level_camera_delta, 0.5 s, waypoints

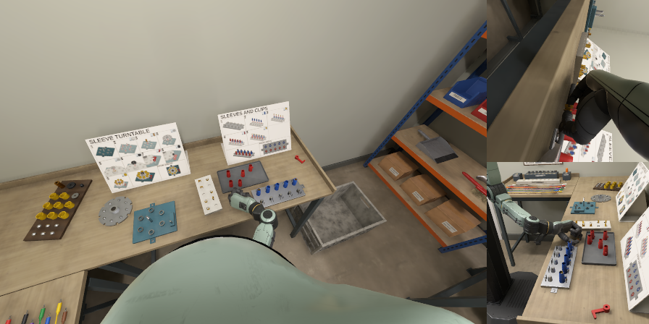R -21 876 477, -2 48 88, -100 -7 2, 2, tips 22 40 129, 24 69 131, 8 53 84, -13 49 74. Base. Head -17 52. Camera 884, 0 79 62, 100 0 0

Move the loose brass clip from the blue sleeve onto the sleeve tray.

R500500500500500500507t500494500i499506500m500500501r500500501 B500500500
